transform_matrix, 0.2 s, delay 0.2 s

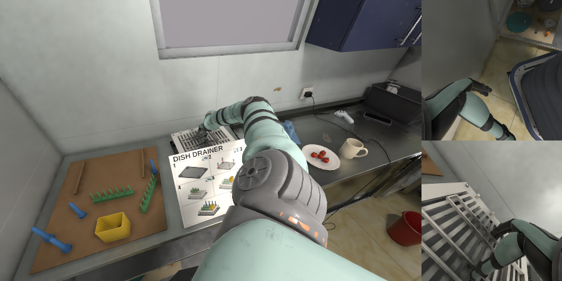R 443 -677 893, -2 -6 -100, 83 -56 2, 69, tips 13 -3 105, 18 78 106, 3 79 105. L 87 275 538, -56 -40 -73, -67 -29 68, 81, tips 13 10 103, 18 -89 104, 3 -90 105. Base. Head -59 40. Camera 51 -75 1497, 38 -65 -66, -86 -52 2
right matrix: 0.558 0.830 -0.016 0.443 0.828 -0.558 -0.063 -0.677 -0.061 0.021 -0.998 0.893; gripper: 0.069; thumb: 0.013 -0.003 0.105; index: 0.018 0.078 0.106; middle: 0.003 0.079 0.105
left matrix: 0.479 -0.673 -0.563 0.087 -0.872 -0.289 -0.396 0.275 0.104 0.681 -0.725 0.538; gripper: 0.081; thumb: 0.013 0.010 0.103; index: 0.018 -0.089 0.104; middle: 0.003 -0.090 0.105
base: 0.000 0.000 0.000
head: -1.027 0.703

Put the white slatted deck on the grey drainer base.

right matrix: 0.558 0.830 -0.016 0.443 0.827 -0.558 -0.064 -0.677 -0.062 0.022 -0.998 0.892; gripper: 0.072; thumb: 0.013 -0.005 0.105; index: 0.018 0.080 0.106; middle: 0.003 0.082 0.105
left matrix: 0.479 -0.674 -0.563 0.086 -0.872 -0.288 -0.396 0.275 0.105 0.680 -0.725 0.538
head: -1.025 0.702
